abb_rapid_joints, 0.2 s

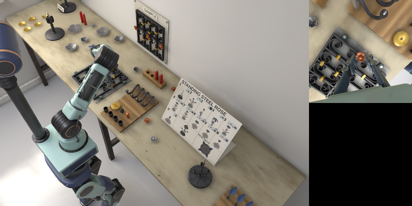R joints 1 49 51 105 -59 54 116, 450 265 60, 11 -8 -99, -60 -80 0, 34. Torso joints 398. Base. Camera -169 -832 1468, 41 45 -80, 73 -68 0
MoveAbsJ [1.1,49.3,51.1,105.3,-58.7,54.1,116.4], vmax, fine, tool0;
g_MoveTo 34.4;
Set_torso [398.3];
Set_base [0.0,0.0,0.0];

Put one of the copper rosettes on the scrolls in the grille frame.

MoveAbsJ [0.9,49.6,50.8,105.3,-58.9,53.9,116.6], vmax, fine, tool0;
g_MoveTo 24.8;
Set_base [0.1,-0.1,0.0];
